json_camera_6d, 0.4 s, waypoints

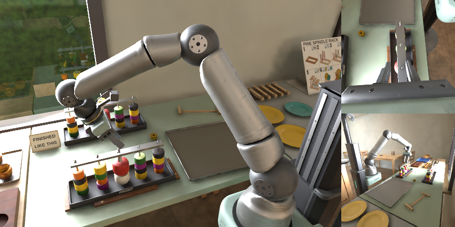R -169 87 859, 44 63 63, 40 49 -77, 36. Base. Camera 718, 1 -85 -53
{"arm": {"position": [-0.169, 0.087, 0.859], "rotation": [0.802, -0.597, 0.035, 0.400, 0.492, -0.773], "gripper": 0.036}, "base": [0.000, 0.000, 0.000]}

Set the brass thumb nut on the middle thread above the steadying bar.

{"arm": {"position": [-0.143, 0.039, 0.905], "rotation": [0.684, -0.704, 0.191, 0.620, 0.422, -0.661], "gripper": 0.036}, "base": [0.000, 0.000, 0.000]}
